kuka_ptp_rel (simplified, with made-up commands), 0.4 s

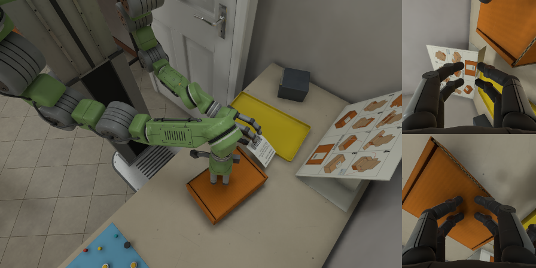R joints -27 15 59 36 51 -138 -46, 548 36 885, 3 0 -100, -58 82 -2, 20, tips 18 -18 147, 18 18 146, -18 18 146, -18 -18 147. L joints -12 -44 53 96 -23 -47 47, 559 196 927, 93 19 -31, -31 -3 -95, 23, tips 18 22 146, 18 -17 146, -18 -17 146, -18 20 146. Torso joints 657. Base. Camera 688 -170 1578, -36 34 -87, 73 68 -4

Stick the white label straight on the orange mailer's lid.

R: PTP_REL {A1 0.91, A2 -3.84, A3 8.80, A4 -0.45, A5 3.33, A6 -6.18, A7 3.14}
R: GRIP(58.3)
R: SET_thumb({thumb_x 1.1, thumb_y -15.9, thumb_z 0.1})
R: SET_index({index_x 0.0, index_y 15.7, index_z -1.1})
R: SET_middle({middle_x 0.0, middle_y 15.9, middle_z 0.1})
R: SET_ring({ring_x 0.0, ring_y -15.6, ring_z -0.6})
L: PTP_REL {A1 2.77, A2 0.12, A3 1.62, A4 -0.48, A5 3.99, A6 0.59, A7 -4.65}
L: GRIP(27.7)
L: SET_thumb({thumb_x 0.0, thumb_y 2.9, thumb_z 0.0})
L: SET_index({index_x 0.0, index_y -2.9, index_z 0.1})
L: SET_middle({middle_x 0.0, middle_y -2.9, middle_z 0.0})
L: SET_ring({ring_x 0.0, ring_y 2.7, ring_z -0.1})
